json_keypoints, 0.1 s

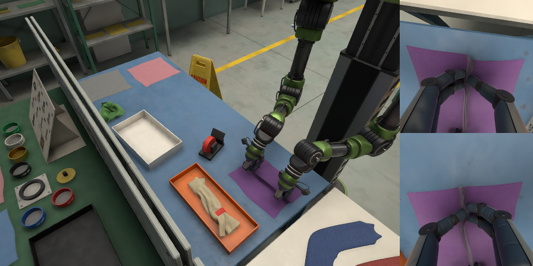R 508 -67 14, 0 0 -100, -100 3 0, 0, tips 0 -7 142, 12 7 144, -12 7 143. L 509 108 15, 0 0 -100, 100 1 0, 0, tips 0 9 143, 12 -8 144, -12 -8 144. Base. Camera 1076 341 944, -40 -57 -72, -79 61 -3
{"right": {"points": [507.8, -66.8, 134.3, 517.6, -67.4, 14.3, 497.6, -66.8, 14.3], "thumb": [0.0, -7.1, 141.7], "index": [11.5, 6.9, 143.6], "middle": [-11.5, 6.7, 143.4]}, "left": {"points": [509.6, 108.3, 135.2, 519.6, 108.3, 15.2, 499.3, 108.1, 15.3], "thumb": [0.0, 9.1, 142.8], "index": [11.5, -8.3, 144.3], "middle": [-11.5, -8.3, 144.5]}, "base": [0.0, 0.0, 0.000]}

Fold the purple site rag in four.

{"right": {"points": [507.9, -66.9, 134.3, 517.8, -67.5, 14.3, 497.8, -66.9, 14.3], "thumb": [0.0, -3.6, 140.7], "index": [11.5, 4.9, 143.1], "middle": [-11.5, 5.2, 142.9]}, "left": {"points": [509.7, 108.2, 135.2, 519.6, 108.2, 15.2, 499.6, 108.1, 15.2], "thumb": [0.0, 3.6, 140.4], "index": [11.5, -4.8, 142.9], "middle": [-11.5, -4.9, 143.1]}, "base": [0.0, -0.2, 0.000]}
